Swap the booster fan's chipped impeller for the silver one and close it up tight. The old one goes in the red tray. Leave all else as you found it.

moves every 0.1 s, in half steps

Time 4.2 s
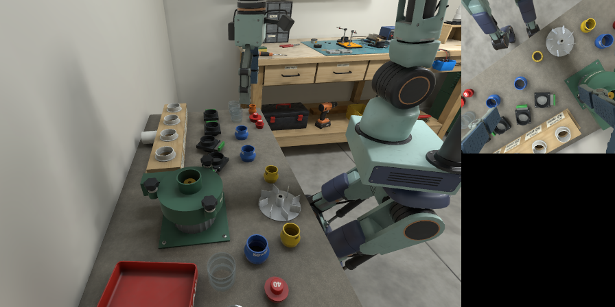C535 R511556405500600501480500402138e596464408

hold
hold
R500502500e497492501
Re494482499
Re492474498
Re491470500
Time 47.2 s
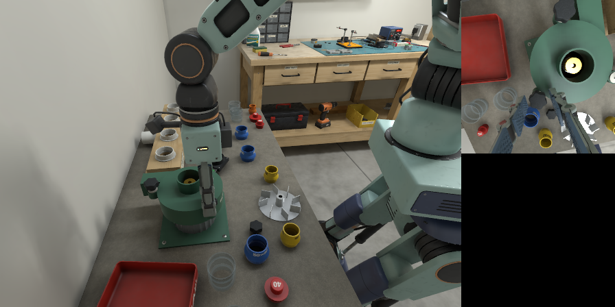C535 R487588341500600500487500599044e559468338

hold
R498500499500500500460
R500500500500500500460
R500500500500500500460
R500500500500500500463
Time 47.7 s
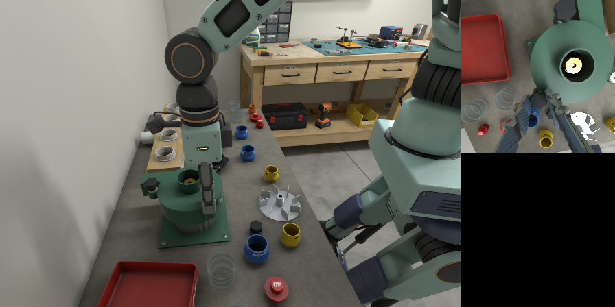C535 R487588341500600500487500599030e559468338

hold
hold
R500500500502492501500
R500500500502456501500
R500500500500414500500
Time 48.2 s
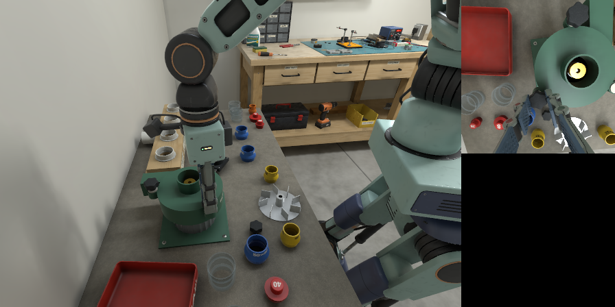C535 R487588341500600500465500594029e559468339

R500500500499396502500
R500500500499392502500
R499500502499394502500
R499500502499394502500
R499500502499392502500
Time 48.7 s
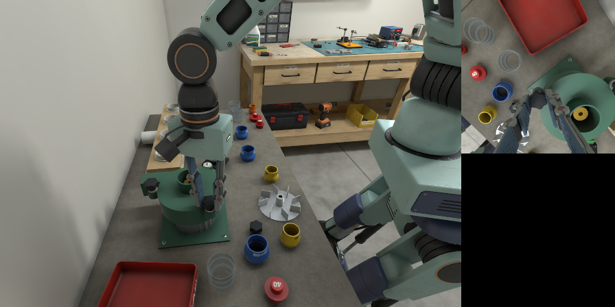C535 R487588341500600500402500519029e557466347

R499500502499394502500
R497500501499394502500
R497500501499394502500
R497500501497394501500
R497500501497394501500
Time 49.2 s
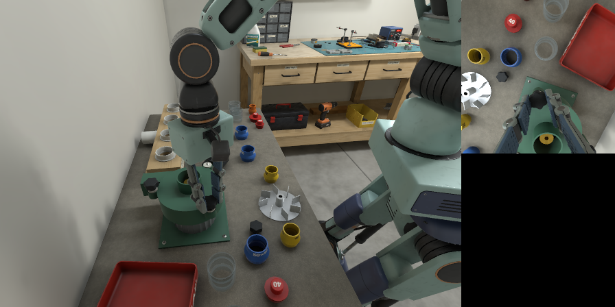C535 R487588341501600501432501427029e555465355

R497500501497392501500
R497500501497394501500
R496500500496394503500
R496500500496394503500
R496500498497394501500
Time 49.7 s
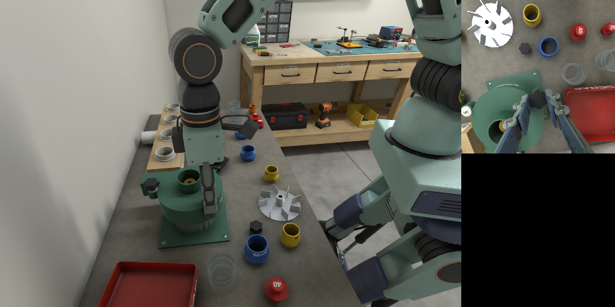C535 R487588341500600501526501404029e554465362

R496500498496394500500
R496500498496394500500
R496500498496394500500
R496500498496392500500
R496500498496394498500
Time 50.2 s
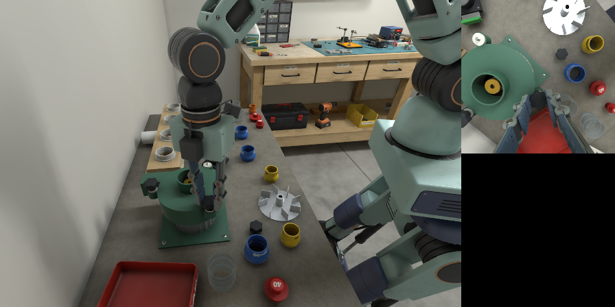C535 R487588341499600501596501472029e552466370

R497500496498394499500
R497500496498394499500
R497500496498392499500
R497500496498392499500
R497500496498394499500
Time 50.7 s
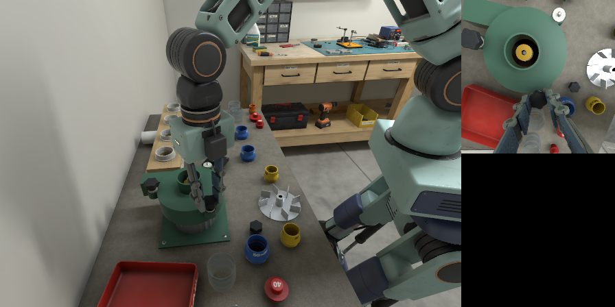C535 R487588341499600501575500566029e550469379

R499500497498394499500
R499500497498394499500
R499500497498394499500
R499500497498392499500
R499500497498400499500
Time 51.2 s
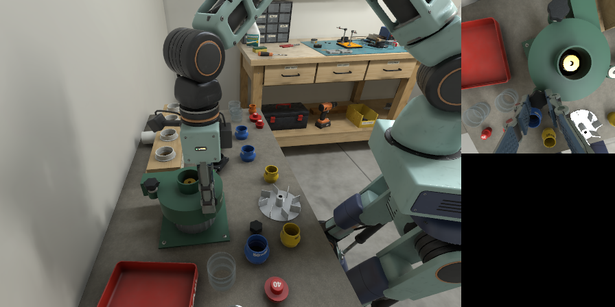C535 R487588341500600501484499599029e546474388

R499500497498440499500
R498500499498480499500
hold
hold
R498500499499500502511
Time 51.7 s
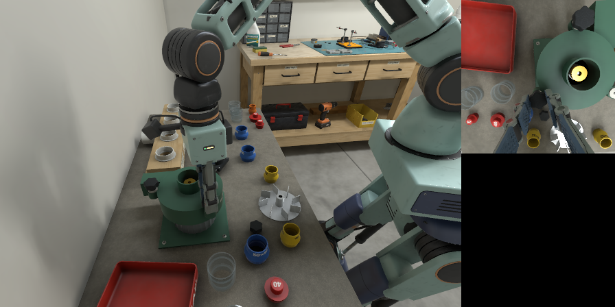C535 R487588341500600501466499594029e545476390

hold
R498500499498502499500
hold
R503502499500508500500
R503500499500546500500
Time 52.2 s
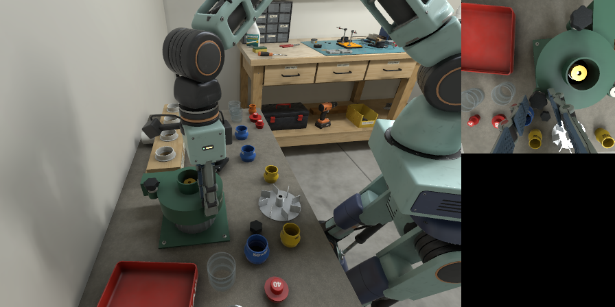C535 R487588341500600500473500596040e546475390

R501500498501586498500
R500500500501604498500
R500500500500606500500
R500498500500606500500
R500500500501608498500
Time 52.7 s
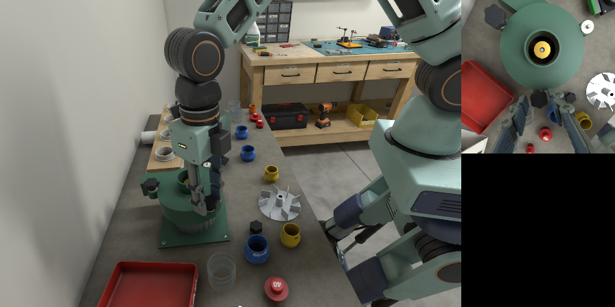C535 R487588341500600500565500576040e548470382

R500500500501608498500
R500500500503606499500
R500500500502606501500
R500500500500606500500
R502500501501606498500
